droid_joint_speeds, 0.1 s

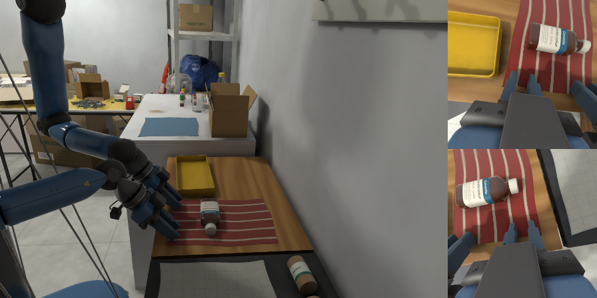R joints -34 -15 108 -24 -61 40, 441 -69 20, 65 0 -76, 0 -100 0, 26. L joints -35 -15 108 -25 -61 40, 439 65 19, 65 0 -76, -1 -100 -1, 26. Torso joints 703. Base. Camera 510 -699 540, 8 91 -40, 100 -7 4

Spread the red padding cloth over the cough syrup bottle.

[0.00, 0.00, -0.01, 0.00, 0.02, 0.01, 0.80, -0.04, 0.00, -0.02, -0.03, 0.02, 0.06, 0.80, -0.002, 0.000, 0.000, 0.00]
